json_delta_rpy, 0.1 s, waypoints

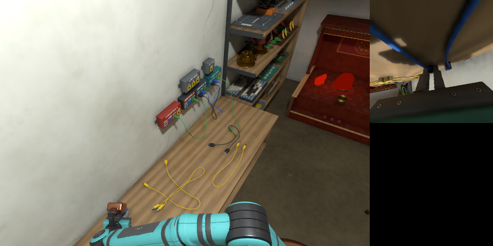R 788 332 15, 50 -63 -60, 78 63 -1, 11. Camera 213 449 1037, 52 -51 -68, -73 -68 -6

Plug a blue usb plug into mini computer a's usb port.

{"arm": {"position": {"x": -0.3, "y": -15.6, "z": 29.3}, "rotation": {"roll": -3.1, "pitch": -0.6, "yaw": 5.2}, "grip": 0.00}}
